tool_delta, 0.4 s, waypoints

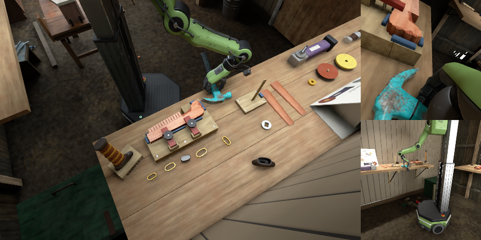R 162 784 535, 10 99 -4, -97 8 -21, 26, tips 16 27 124, 21 69 125, 4 68 125, -13 67 121. Base. Camera 1623, -1 90 43, 100 1 0

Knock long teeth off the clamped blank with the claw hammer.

R500498500501500500485t501529490i499481494m500493498r500496499 B500500500
